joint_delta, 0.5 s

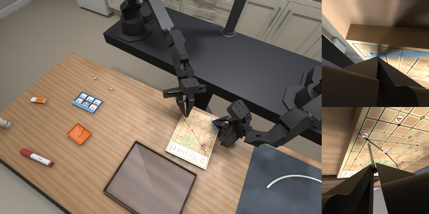R joints 60 36 78 -29 25 39, 417 60 59, 52 48 -71, -68 73 1, 4. L joints 24 23 113 66 56 -124, 370 161 30, -18 -75 -63, 98 -22 -1, 0. Camera 704 138 610, -42 -27 -87, -54 84 -1

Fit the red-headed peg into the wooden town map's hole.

R500505500497500503496
